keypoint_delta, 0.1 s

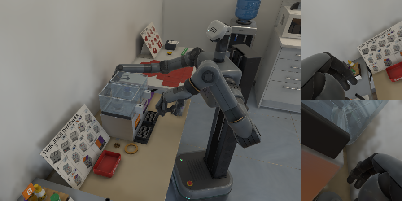R -302 1006 1423, -12 98 -17, -58 -21 -79, 44, tips 17 17 124, 26 77 125, 6 77 125, -13 40 67. L 78 558 688, -9 100 0, 100 9 0, 34, tips 16 -21 123, 26 -72 125, 6 -72 124, -13 -40 67. Base. Camera 1115, 0 59 81, 100 -1 0

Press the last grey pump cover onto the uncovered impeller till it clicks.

R498514494496500496501502504t500500500i500500500m500500500r500500500 L500500500505500500496499500t500500500i500500499r500500499 B500500500
